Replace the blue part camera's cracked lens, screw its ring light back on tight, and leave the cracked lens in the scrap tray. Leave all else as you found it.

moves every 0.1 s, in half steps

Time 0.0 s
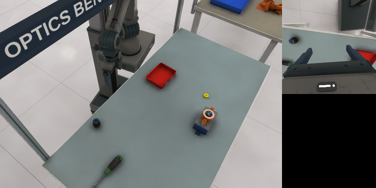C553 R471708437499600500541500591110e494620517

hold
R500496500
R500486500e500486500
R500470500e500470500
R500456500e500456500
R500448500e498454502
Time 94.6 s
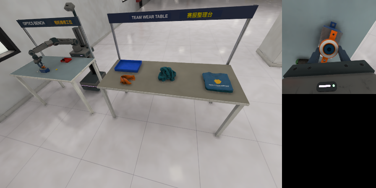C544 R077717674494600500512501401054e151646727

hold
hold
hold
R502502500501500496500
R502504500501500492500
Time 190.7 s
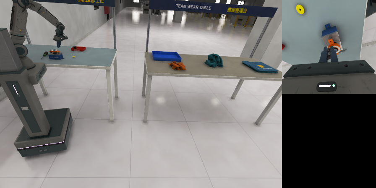C534 R277629651466594509476500403008e264521584

R494508495502464510500
R496510496502466510500
R496514498501474507500
R496520498500484504500
R499522497
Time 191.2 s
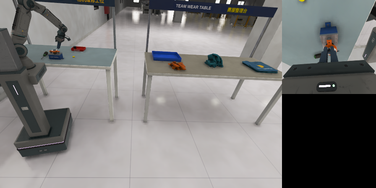C534 R276632650458591500500500400008e270524588

R500524500
R501520498
R500514500500500500500
hold
hold
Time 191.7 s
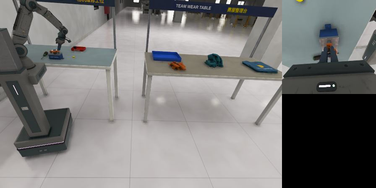C534 R276636650458591499501500400008e272526590

hold
R501502498
R501504498
R501506498
R501506498
hold
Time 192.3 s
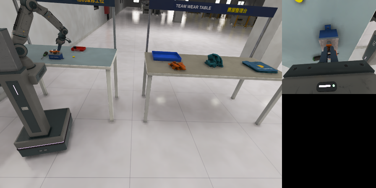C534 R276637650458591499501500400008e272526591

hold
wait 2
R500502500
R500504500
R500506500
R500506500
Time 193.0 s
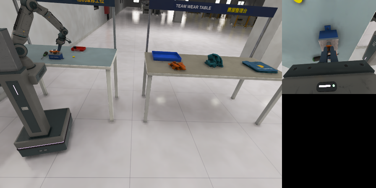C534 R276638649458591499501500400008e273526591

hold
R500502500
hold
hold
R500500500500500500506
hold
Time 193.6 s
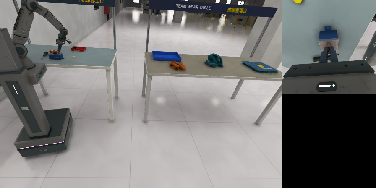C534 R276639649458591499501500400008e273526591

hold
hold
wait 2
R502490501
R504478500
R508460502
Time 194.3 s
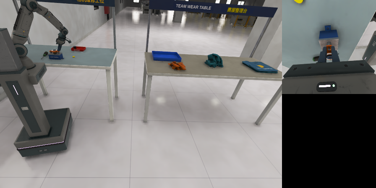C534 R277637650458591500501500400014e272526590

R508448502499502497540
R494450513498512490540
R474462525499522479534
R447482538496536469500
R430494545493544461500
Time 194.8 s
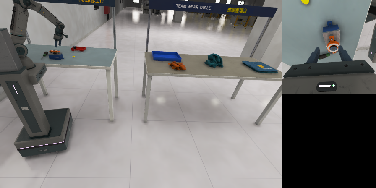C534 R273627654470595503487499401060e262521586

R419502549489550459500
R422502548486550457500
R424500545482550460500
R425500543480548461500
R424502540478548464500
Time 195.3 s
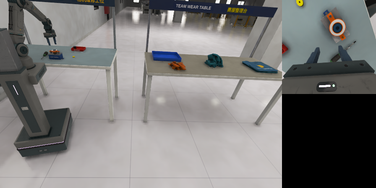C534 R254627666506600496448499415060e247522594

R425504538474548467500
R427516535471550470500
R427530533466550469500
R429550529463552472500
R431562526459552475500
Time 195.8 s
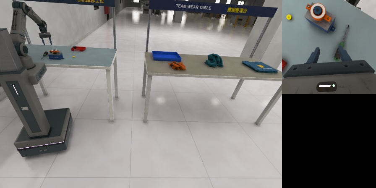C534 R235632675524590464417500445060e233539619

R435568523459552479500
R437564522461548485500
R452548516470536489500
R468530511479524494500
R484512505489512499500
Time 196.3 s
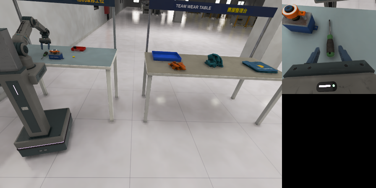C534 R221646680516572432403501477060e225569640

R495506502
hold
hold
hold
R502508496
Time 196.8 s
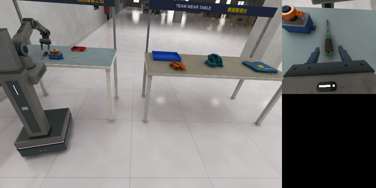C534 R220647680514571431402500479060e226571641

R503518495
R504534488
R504544484
R505546482
R504540484
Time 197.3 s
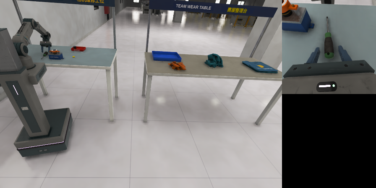C534 R221655677514571431402499479060e226572641

R503528490
R501518494
hold
hold
hold
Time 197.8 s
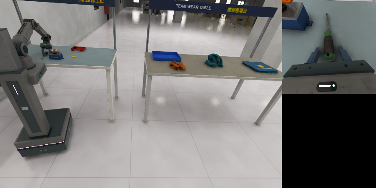C534 R222659675514571431402499479060e226573641

R501500498501502498460
R501500498501502498460
R500500500500500500460
R500500500500498500490
R500500500500500500490
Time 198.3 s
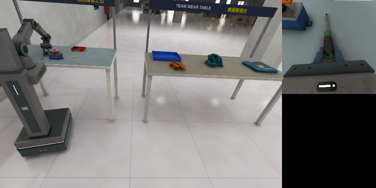C534 R222659675515571431402500479032e226572641

R500500500500500500490
hold
hold
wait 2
R500484500502500501506
R500464500506500501500
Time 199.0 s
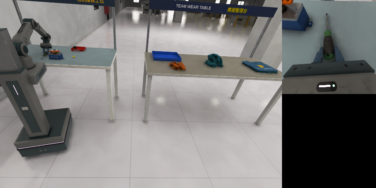C534 R222657675514571431402500479032e226572641

R500432500513500502500
R502408501516498504500
R506392501521494506500
R509390500524488505500
R514390498528482507500
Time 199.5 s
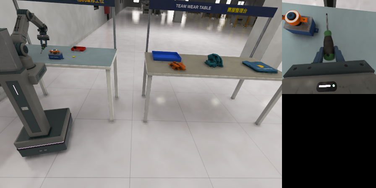C534 R223634675515583446403500474033e228552630

R514390498529478508500
R521394499532474512500
R521400499537470516500
R525410499543464522500
R530418499546458528500
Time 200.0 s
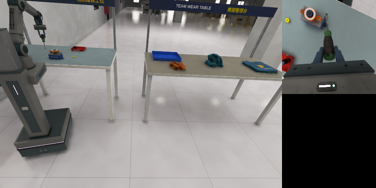C534 R228609675511597480414500449033e234529607

R530426497548456533500
R530434497546456537500
R530442497544456542500
R530448497540454545500
R530456499537454548500
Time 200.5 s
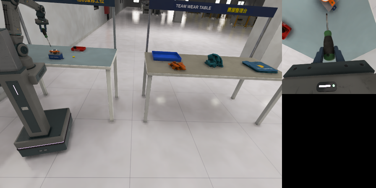C534 R236594674477596516440499420033e244517581

R529464497533454550500
R527474496528454555500
R527484496526454556500
R527498496522456554500
R524514496516462548500
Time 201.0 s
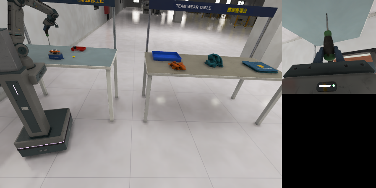C534 R242591673431570517475500403033e254519583

R518544496509472536500
R511574496504484522500
R504596497502492510500
R501604498
R500594500
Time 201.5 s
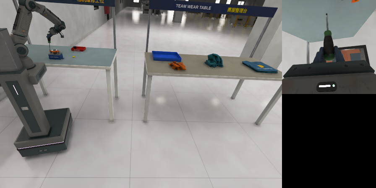C534 R244611672420559511486499401033e265527597

R503576499
R515554496500502496500
R530538495499502493500
R546528494498500481500
R553528493496500469500
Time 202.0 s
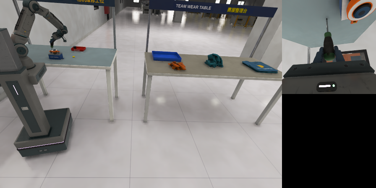C534 R251623671425565511486500401033e268530602

R542526497495500457506
R530516495494500454500
R517508497496500460506
R509504500497500471500
R504502500496500485500
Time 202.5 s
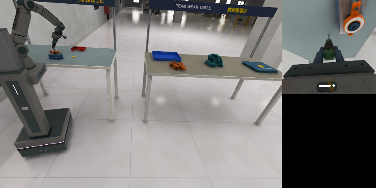C534 R257626671447585508486500401032e261526599

R503502499499500493500
hold
hold
hold
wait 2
R500500500498500495500
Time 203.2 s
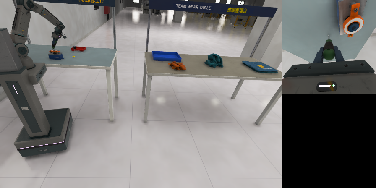C534 R257626671449586508486500401031e260526598

R500502500497500492500
R500502500497500492500
hold
hold
R500502500501500498490
R500500500
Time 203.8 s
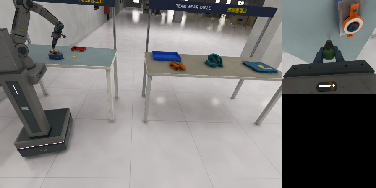C534 R257626671452587507486500401032e259526598

R500490500
R500476500499498497500
R503450495498490495500
R508428488499478488500
R513410482501462480500
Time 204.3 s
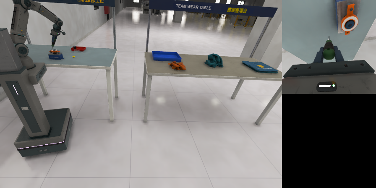C534 R258617670455589503493500400031e257524595

R517400475502450474500
R522398471505442469500
R525404468507440468500
R533422456511438470500
R541446445513440471500
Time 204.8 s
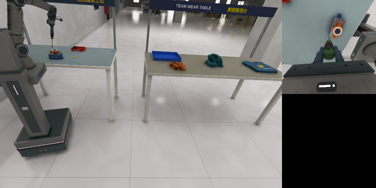C534 R263594662481598492540500408031e251518584

R549474433515444474500
R549496433515450479500
R537514449512464486500
R522522471507480490500
R508522488
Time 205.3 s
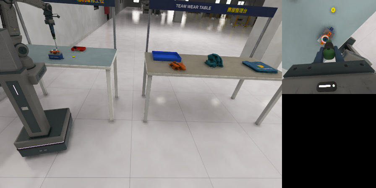C534 R273593648500600500570500429031e246514568

R504516497501498498500
R500510500
hold
hold
R500498500
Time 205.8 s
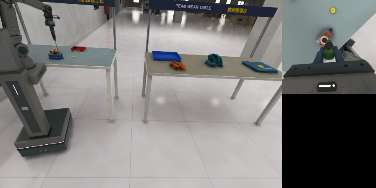C534 R274595648500600500571500430031e246514568

hold
R501500503
R504504509
R506510510
R505512507
R502512501
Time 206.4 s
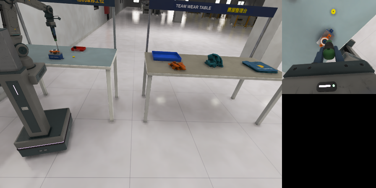C534 R275597650500600500571500430031e246514570

R500514500
R500512500500512500500
R499510502500534500500
R501510503500564500500
R501510503500590500500
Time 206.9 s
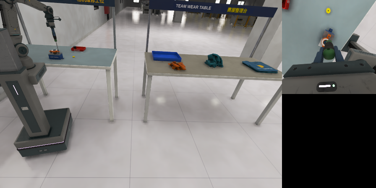C534 R275598650500600500547500412031e247515570

R501508503500606500500
R501508503500616500500
R502508501500620500500
R502508501500622500500
R501508503498622499500
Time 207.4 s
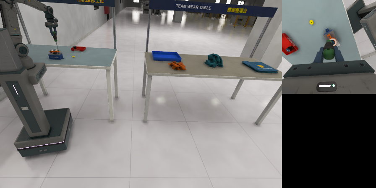C534 R275598650500600500451500413031e246515570

R501508503498624499500
R501508503498622499500
R503508499500622500500
R503508499500622500500
R501508498500624500500
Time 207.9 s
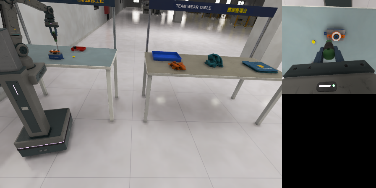C534 R275598650500600500400500499031e246515571

R500508500498622499500
R504508497499622502500
R503508499499622502500
R504508497499624502500
R498508499498622499500
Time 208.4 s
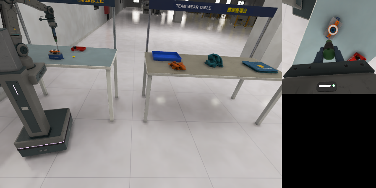C534 R276598650500600500449499586031e246515571

R498508499498622499500
R497508501498622499500
R501508498499622502500
R501508498499622502500
R498508499500622500500
